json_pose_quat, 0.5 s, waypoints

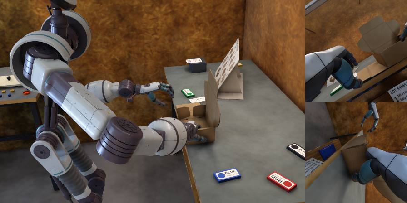R 674 -50 37, 69 24 -68, -22 97 11, 5, tips 22 48 152, 30 75 154, 6 72 155. L 506 303 79, 71 -2 -70, -70 2 -71, 55, tips 22 -19 154, 30 -95 155, 6 -95 154. Base. Camera 487 -1345 946, -4 88 -47, 100 0 -7
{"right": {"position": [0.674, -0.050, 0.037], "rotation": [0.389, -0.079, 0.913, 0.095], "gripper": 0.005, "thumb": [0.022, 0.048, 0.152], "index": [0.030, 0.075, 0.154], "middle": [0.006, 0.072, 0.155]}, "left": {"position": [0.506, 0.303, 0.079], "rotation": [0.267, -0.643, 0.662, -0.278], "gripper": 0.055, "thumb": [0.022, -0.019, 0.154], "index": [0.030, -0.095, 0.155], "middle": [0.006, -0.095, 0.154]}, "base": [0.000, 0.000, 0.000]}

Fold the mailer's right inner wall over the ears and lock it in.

{"right": {"position": [0.676, -0.051, 0.015], "rotation": [0.412, -0.086, 0.903, 0.093], "gripper": 0.000, "thumb": [0.023, 0.053, 0.150], "index": [0.030, 0.072, 0.153], "middle": [0.006, 0.066, 0.152]}, "left": {"position": [0.507, 0.303, 0.079], "rotation": [0.267, -0.643, 0.662, -0.277], "thumb": [0.022, -0.020, 0.154]}}
